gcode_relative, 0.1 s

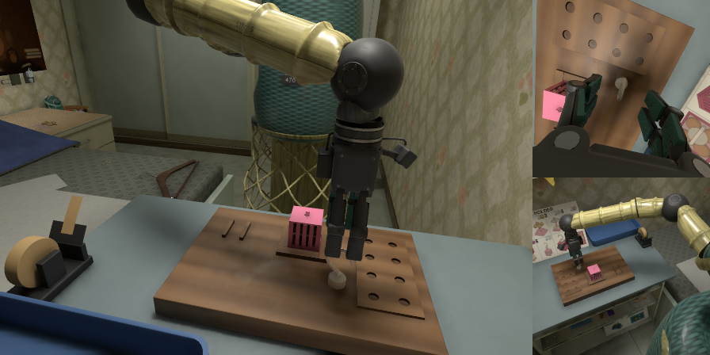R 783 234 136, 0 0 -100, 99 12 0, 68. Camera 1222 244 417, -87 -27 -41, -30 95 2

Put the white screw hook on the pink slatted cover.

G91 G1 X1.2 Y0.4 Z-7.4 A0.0 B0.0 C0.0 S27.7
